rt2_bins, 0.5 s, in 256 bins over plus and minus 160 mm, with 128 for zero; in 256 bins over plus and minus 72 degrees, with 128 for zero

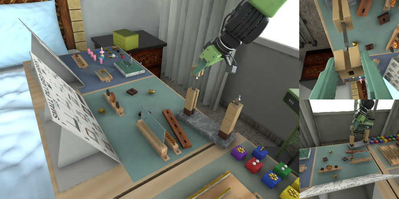R 725 23 235, 32 -40 -86, 77 63 0, 34. Base. Camera 957 686 585, -6 -80 -59, -100 4 4

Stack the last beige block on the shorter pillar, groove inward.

0 128 128 123 128 128 128 255 128 128 128
